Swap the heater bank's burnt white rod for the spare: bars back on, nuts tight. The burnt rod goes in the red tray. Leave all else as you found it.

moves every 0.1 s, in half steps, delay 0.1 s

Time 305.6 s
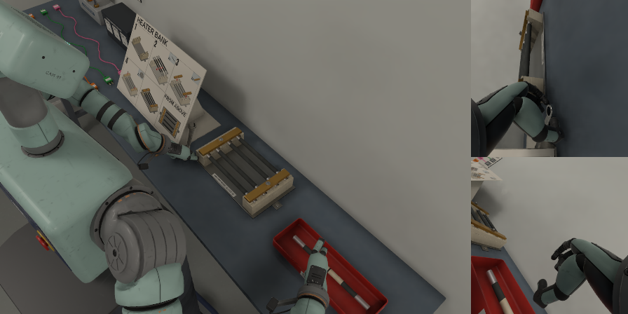C550 R547717353524574563527433569028t513511590i513567592m505536563e479685262 L457753458508589545401502515017t514481590i514440591m505463562e373677470

Lt501497500i501505500
Li501505500
Lt500498500i501505500
Lt500498500i500505500
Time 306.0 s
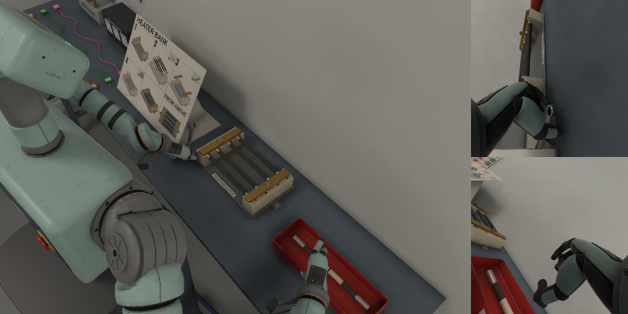C550 R547717353524574563527433569028t513511590i513567592m505536563e479685262 L458753458508589545401502515010t514477590i515445592m505463562e373677470

Lt500498500i500505500
Lt500501500i500501500
Lt500498499i500503499m500500499
Lt501494498i501506497m501500497
Lt501492497i502508496
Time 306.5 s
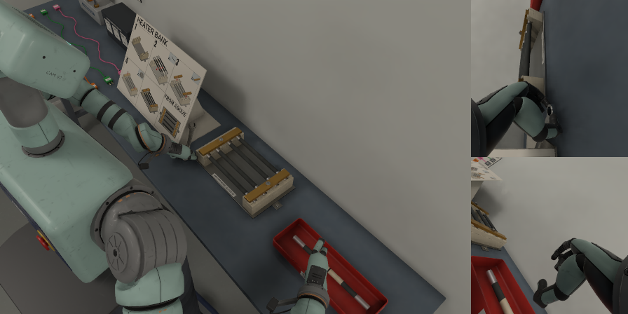C550 R547717353524574563527433569028t513511590i513567592m505536563e479685262 L458753459508589545401502514008t514476590i515447591m505463562e373677470

Lm500500497
Lt501492497i501509497m500500497
hold
Lm500500497
hold
